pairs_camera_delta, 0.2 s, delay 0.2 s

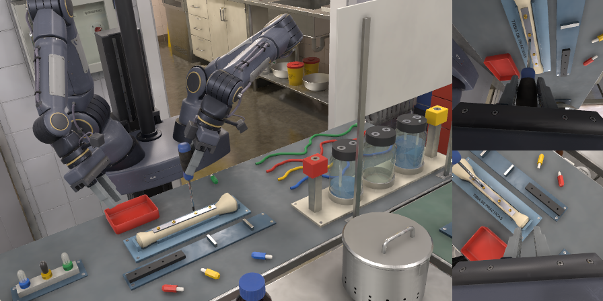R -273 120 1081, 56 78 27, -25 47 -85, 20. L -93 41 1132, -40 85 33, 22 44 -87, 31. Base. Camera 741, -9 -88 -47

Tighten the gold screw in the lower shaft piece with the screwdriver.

R: position x=+0 y=+0 z=+1 | L: position x=-34 y=+1 z=-17 rotation rx=-2.8 ry=-27.5 rz=-14.8 grip=-31 | base forward=+0 left=+0 turn_left=+0.0
